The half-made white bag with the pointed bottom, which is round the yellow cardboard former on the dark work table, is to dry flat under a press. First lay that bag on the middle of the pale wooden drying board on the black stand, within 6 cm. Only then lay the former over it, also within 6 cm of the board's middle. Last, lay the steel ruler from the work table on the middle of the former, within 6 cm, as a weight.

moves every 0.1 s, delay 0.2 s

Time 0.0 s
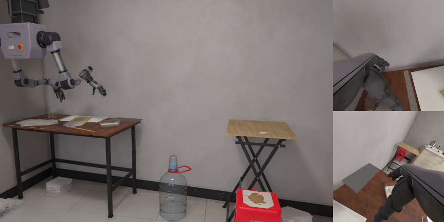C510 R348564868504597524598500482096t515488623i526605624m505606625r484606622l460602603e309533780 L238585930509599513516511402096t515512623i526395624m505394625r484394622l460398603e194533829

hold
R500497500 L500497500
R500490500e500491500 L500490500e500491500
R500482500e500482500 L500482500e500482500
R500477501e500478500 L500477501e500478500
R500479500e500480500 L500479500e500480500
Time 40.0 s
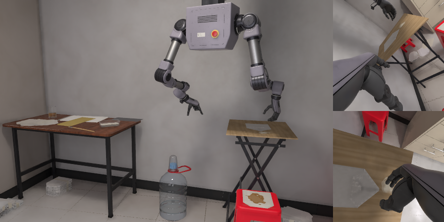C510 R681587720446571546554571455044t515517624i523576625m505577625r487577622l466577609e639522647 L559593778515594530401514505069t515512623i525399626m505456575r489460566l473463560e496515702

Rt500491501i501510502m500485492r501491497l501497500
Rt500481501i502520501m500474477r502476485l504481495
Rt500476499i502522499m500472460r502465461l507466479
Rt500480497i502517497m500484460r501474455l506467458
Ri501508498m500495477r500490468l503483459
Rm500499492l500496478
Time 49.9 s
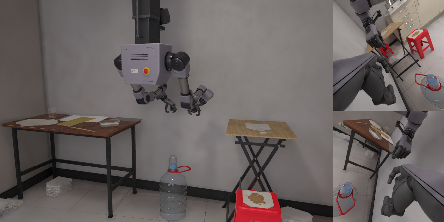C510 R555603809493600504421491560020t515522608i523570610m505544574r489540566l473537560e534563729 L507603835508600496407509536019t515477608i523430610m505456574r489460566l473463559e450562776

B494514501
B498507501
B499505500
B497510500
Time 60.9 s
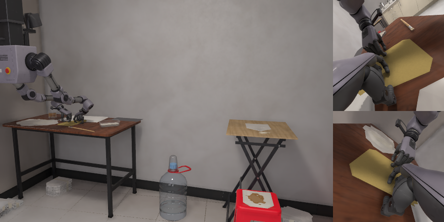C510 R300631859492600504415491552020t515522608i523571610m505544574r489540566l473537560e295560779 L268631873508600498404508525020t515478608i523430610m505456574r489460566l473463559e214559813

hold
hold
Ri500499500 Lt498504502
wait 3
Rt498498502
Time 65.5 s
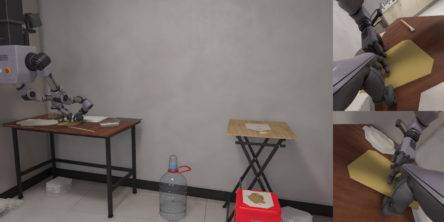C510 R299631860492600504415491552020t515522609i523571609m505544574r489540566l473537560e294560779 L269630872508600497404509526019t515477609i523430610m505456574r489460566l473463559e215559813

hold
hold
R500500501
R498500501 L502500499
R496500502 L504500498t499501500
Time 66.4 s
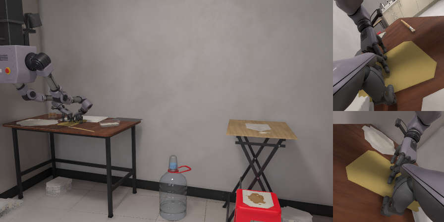C510 R297631861492600504415491552020t515522609i523570609m505544574r489540566l473537560e293560779 L271630872508600497404509525020t515478608i523430610m505456574r489460566l473463559e216559812

L505500498i500497500
Ri500504501 L504500498i500495500
Ri500505501 Li501494501
Ri501506501 Lt501499500i501493501
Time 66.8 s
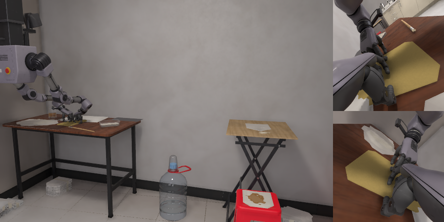C510 R297631861492600505415491552019t515522609i523567609m505544574r489540566l473537560e293560779 L272630872509600497404509526018t515478608i523434609m505456574r489460566l473463559e216559812

Rt500501499i501507501 Li501492501
hold
Ri501508500 Li501492500
Lt500501500
Li501492500
Ri501508500
R495499501i501508501 L503499498i501492501
R497499501 L501499499
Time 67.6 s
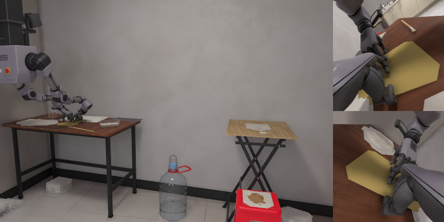C510 R297631861491599505415490552019t516523608i523569609m505544574r489540566l473537560e293560779 L271631872509600497404509526019t516477608i523431609m505456574r489460566l473463559e216559812

R498499500t500500501 L499499500
R500499500 L498499501
R501500499 L497500501
R503500498i500501500 L496500502i500499499
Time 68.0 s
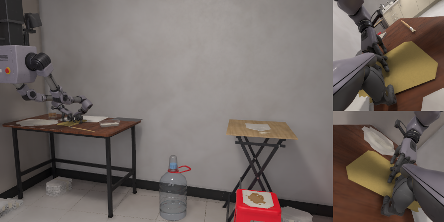C510 R297630861491599505415490552022t515522609i523575610m505544574r489540566l473537560e293560779 L270630872509600497404510526022t516478608i523425610m505456574r489460566l473463559e215559813

R503502498i500498500 L496502502i500502499
R502503499i500495500 L498504501i500505500
R501502500 L499503500i500505500
Ri500497500
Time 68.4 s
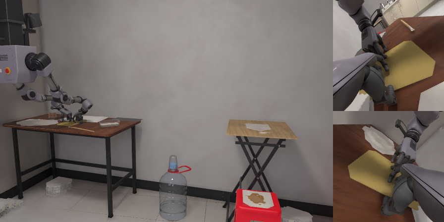C510 R298631860492600504415491552021t516523609i523574610m505544574r489540566l473537560e293560779 L269631873508600497404509525022t516478608i523426609m505456574r489460566l473463559e214559813

Lt499500501
Ri500499500
Rt499499500
Ri500499499 Lt499501501
Lt499502501
R500501500t500499500
hold
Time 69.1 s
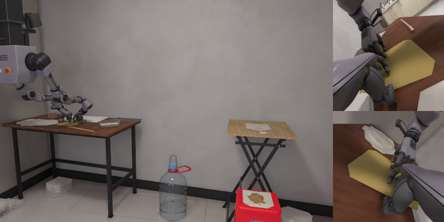C510 R298631860492600504415491552019t515523608i523570609m505544574r489540566l473537560e293560779 L269631873508600498404508525020t516477608i523429609m505456574r489460566l473463559e214559813

Rt499498500
Lt498502502
Rt499498501
hold
Rt500499501i500501501
hold
hold
Rt500499501
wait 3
Lt499502501
hold
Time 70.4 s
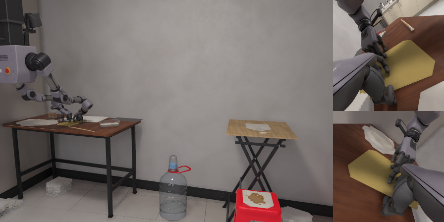C510 R298631860492600504415491552020t516522609i523571610m505544574r489540566l473537560e293560779 L269631873508600498404508525020t515478608i523429609m505456574r489460566l473463559e215559813

hold
hold
Rt500500501
hold
Ri500499500
Lt500502501
hold
hold
Rt499499500
Ri500501500
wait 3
Lt500501501
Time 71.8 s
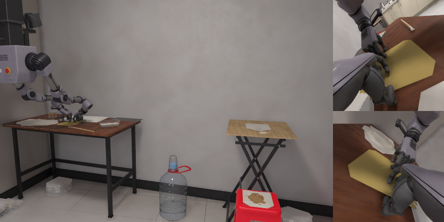C510 R298631860492600504415491552020t516522608i523571609m505544574r489540566l473537560e293560779 L269631873508600498404508525020t515478608i523429609m505456574r489460566l473463559e215559813

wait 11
Rt499500500 Lt500501500
hold
Rt499500500 Lt500500501
Rt501500500 Lt500500501
hold
hold
hold
hold
hold
Lt500501500
hold
hold
hold
hold
hold
hold
hold
Rt499500500
hold
L499500499
R500500499500500501500 L499498500
Rt500499500 L497497501500500499500
R500499500501500501500 L496497502499500498500
R500499500501500502500t501499500 L495499502499500498500t500499500
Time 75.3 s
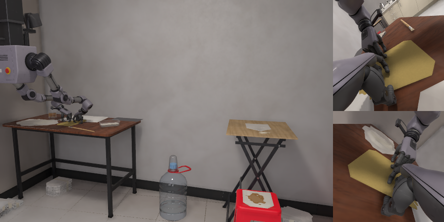C510 R298631860491600504415490552019t515523608i523571610m505544574r489540566l473537560e294560779 L268630873508600497404509526021t515478608i523429609m505456574r489460566l473463559e214560813

R500499500501500502500t501500501 L494500502500500498500
R501500501502500502500 L495501501
R500501500 L497504501
L500504501
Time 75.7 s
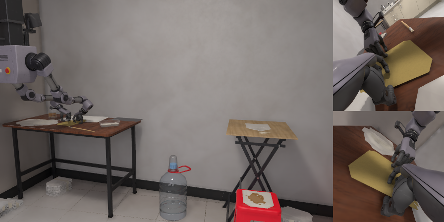C510 R298631860489599506415488551020t516522608i523571610m505544574r489540566l473537560e295560779 L266630874511599497404511525020t515478608i523429609m505456574r489460566l473463559e212560813

Rt499500500
hold
hold
hold
